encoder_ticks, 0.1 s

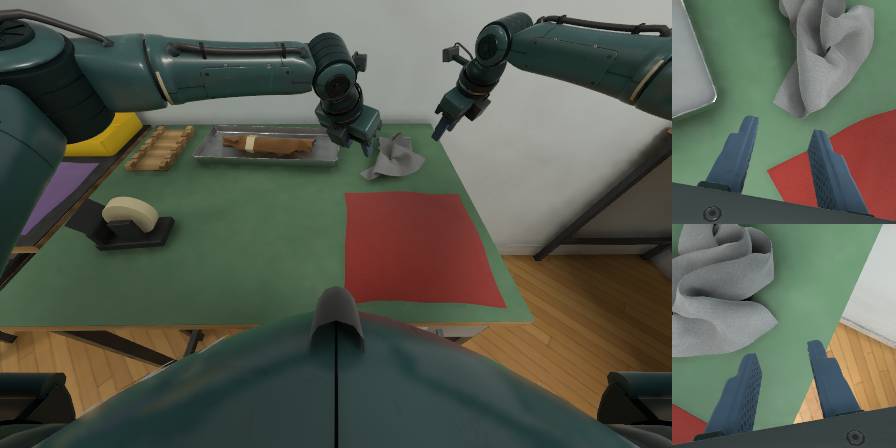R joints 102 35 -105 65 94 -68 -10, 658 -262 926, 36 3 -93, 60 -77 20, 38. L joints 102 13 -100 83 81 -60 38, 574 -47 935, 45 -27 -85, -59 -81 -6, 40. Torso joints 304. Base. Head 0 50. Camera 106 0 1227, 64 0 -77, 0 -100 0
3213,2449,851,2786,3117,1278,1937,38,3204,2195,913,2990,2964,1362,2482,40,304,0,0,2048,2049,2616

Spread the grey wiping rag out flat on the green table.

3204,2450,854,2788,3110,1287,2045,38,3194,2184,907,2972,2948,1367,2510,40,304,0,0,2048,2050,2616
